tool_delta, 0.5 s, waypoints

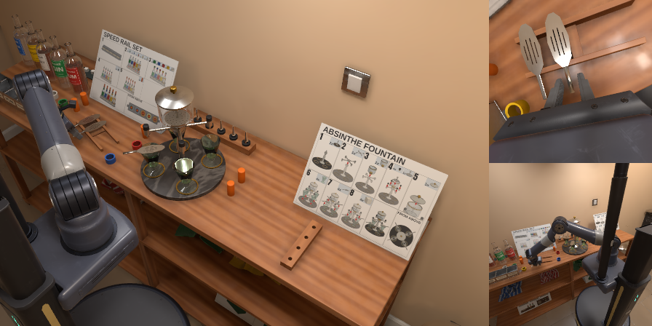R -669 1270 1437, 33 90 27, 63 0 -78, 30. Base. Camera 1290, 0 71 71, 100 0 0

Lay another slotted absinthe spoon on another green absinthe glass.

R499500502500500502470 B500501500
